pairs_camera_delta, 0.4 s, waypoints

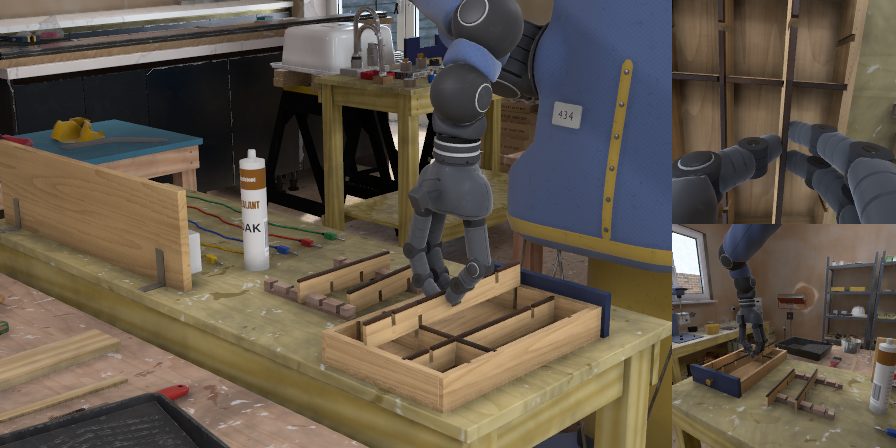R 149 85 1387, -3 95 32, -69 -25 68, 0, tips 0 -12 175, 15 11 177, -15 10 177. Camera 550, -2 -96 -28

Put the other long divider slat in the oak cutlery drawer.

position x=-2 y=+8 z=+5 rotation rx=-3.1 ry=+0.8 rz=-2.8 thumb thumb_x=+0 thumb_y=+20 thumb_z=-10 index index_x=+0 index_y=-16 index_z=-8 middle middle_x=+0 middle_y=-17 middle_z=-8
